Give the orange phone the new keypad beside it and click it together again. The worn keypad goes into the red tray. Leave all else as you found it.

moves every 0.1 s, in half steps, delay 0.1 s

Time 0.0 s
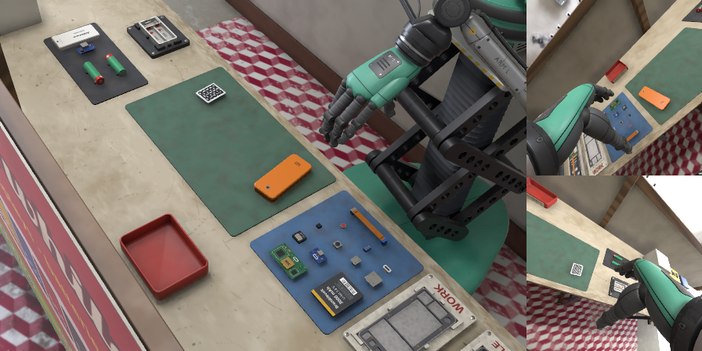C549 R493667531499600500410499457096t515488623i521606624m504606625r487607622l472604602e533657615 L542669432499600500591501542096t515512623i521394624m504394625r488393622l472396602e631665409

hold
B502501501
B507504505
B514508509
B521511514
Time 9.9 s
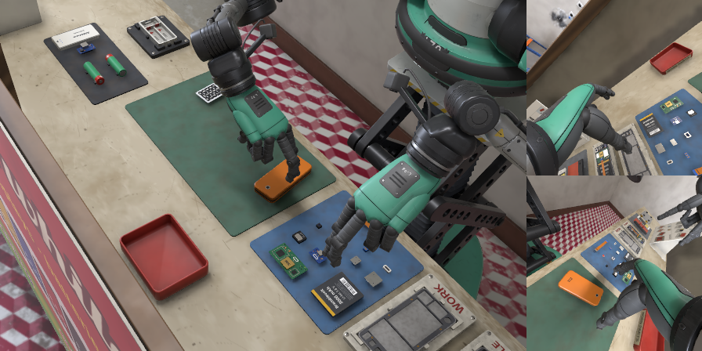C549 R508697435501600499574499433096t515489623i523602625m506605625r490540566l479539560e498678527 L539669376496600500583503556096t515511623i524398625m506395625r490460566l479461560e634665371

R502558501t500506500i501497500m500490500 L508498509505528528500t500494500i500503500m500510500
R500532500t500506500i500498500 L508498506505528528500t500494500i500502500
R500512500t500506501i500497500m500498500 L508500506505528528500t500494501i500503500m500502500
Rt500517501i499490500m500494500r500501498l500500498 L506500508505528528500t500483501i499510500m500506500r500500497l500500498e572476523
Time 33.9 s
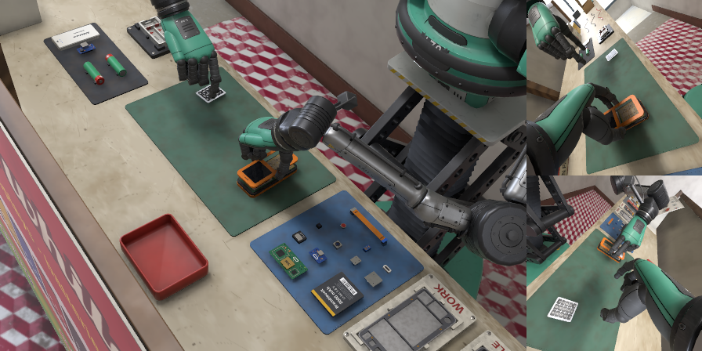C549 R476694481500600500559500419046t514505623i515588623m506544574r490540566l478539560e503671564 L509711445500600501565501424045t515484624i524424625m506424625r490459558l479459552e596689393

R524510481500498500500t501504493i500492488 L522492471
R545520462t501511484i501489485 L542486444
R558524449500496500500t501511486i501490489 L555482428
R559524448t501509490i501497495 L556480427
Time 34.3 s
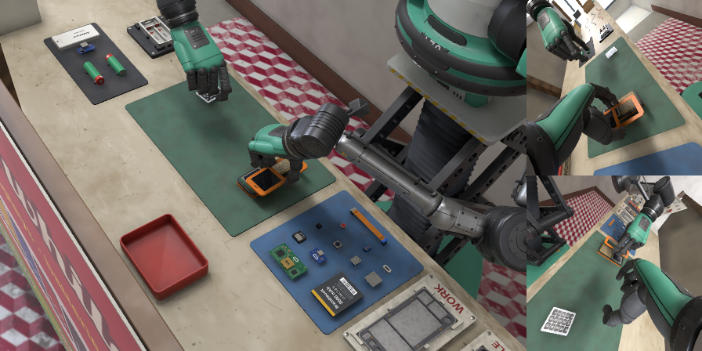C549 R482697475500600500560500420032t516513613i516578610m506544574r490540566l478539560e503672563 L514709437499600501565501424045t515484624i524424625m506424625r490457557l479459552e601688390

R559526451500496500500t500503497i500498499 L555480428
R558526452t500502499 L553482430
R557526451500496500500i500499500 L552482429
R558526449 L548482433
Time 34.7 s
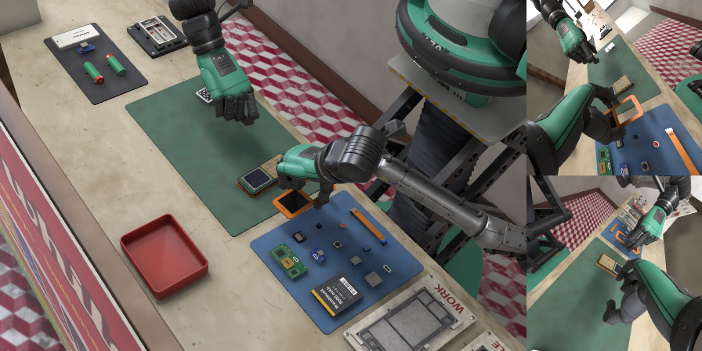C549 R495703465500600500562500421026t516519607i516575608m506544574r490540566l478539560e503678557 L526705422499600501565501424045t515484624i524424625m506424625r490457557l479459552e614685382

R559526451499496502500 L532488459
R558526452 L513496485
R553526455500498500500
R546526460500498500500
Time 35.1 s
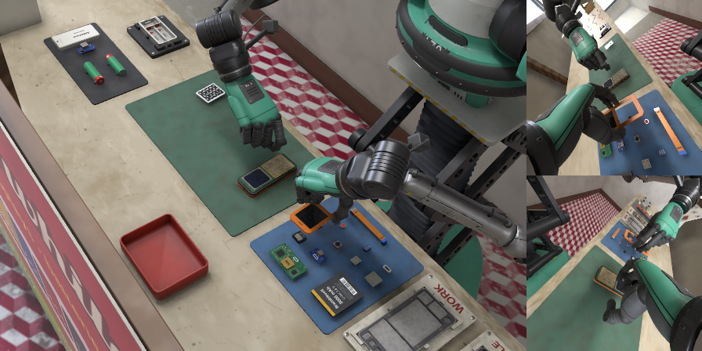C549 R507708454500600500564500423025t516519607i516575608m506544574r490540566l478539560e504683550 L531703415499600501565501424045t515484624i524424625m506424625r490457557l479459552e622683379

R534526471500498500500
R523526482500498500500
R511518493
hold
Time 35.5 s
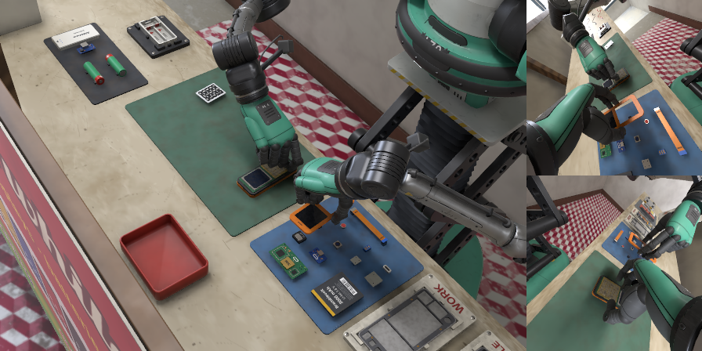C549 R514714449500600501565501424025t516519607i516575608m506544574r490540566l478539560e505687545 L531703415499600501565501424045t515484624i524424625m506424625r490457557l479459552e622683379

hold
hold
R501506498504498495500
R505514497506498492500
